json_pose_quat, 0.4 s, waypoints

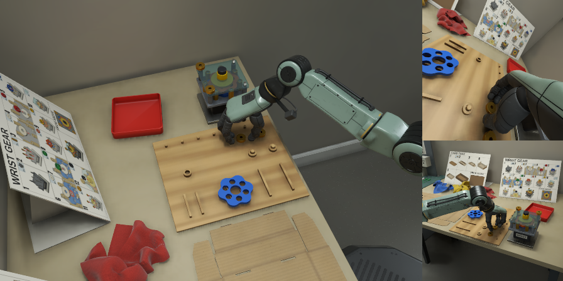R 615 12 847, 0 0 -100, 86 51 0, 37, tips 19 28 148, 31 84 150, 8 84 150, -13 48 76. Base. Camera 263 716 1786, 34 -53 -77, -85 -52 -2
{"arm": {"position": [0.615, 0.012, 0.847], "rotation": [0.000, -0.493, -0.870, 0.000], "gripper": 0.037, "thumb": [0.019, 0.028, 0.148], "index": [0.031, 0.084, 0.150], "middle": [0.008, 0.084, 0.150], "ring": [-0.013, 0.048, 0.076]}, "base": [0.000, 0.000, 0.000]}

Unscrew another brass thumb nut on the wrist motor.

{"arm": {"position": [0.615, 0.012, 0.855], "rotation": [0.000, -0.508, -0.861, 0.000], "ring": [-0.013, 0.048, 0.079]}}
